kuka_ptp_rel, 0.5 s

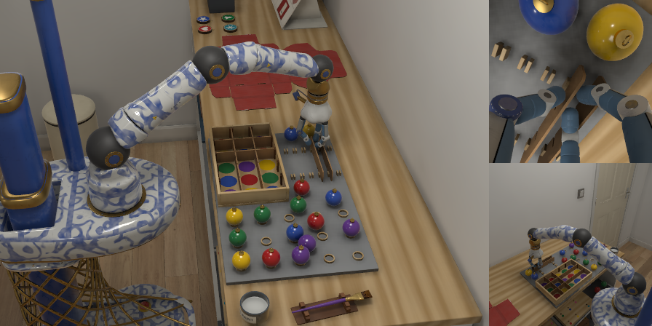R joints -19 53 -5 57 4 70 14, 643 170 53, 0 0 -100, 100 0 0, 15, tips 0 -15 147, 14 8 147, -15 8 147. Torso joints 499. Base. Camera 254 -1313 1191, 9 77 -63, 99 -12 0

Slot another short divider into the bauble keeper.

PTP_REL {A1 0.00, A2 0.21, A3 0.02, A4 0.07, A5 0.00, A6 -0.28, A7 0.01}
GRIP(0.0)
SET_thumb({thumb_x 0.0, thumb_y 2.6, thumb_z 0.2})
SET_index({index_x -3.0, index_y -2.3, index_z 0.1})
SET_middle({middle_x 7.0, middle_y -3.1, middle_z -0.1})
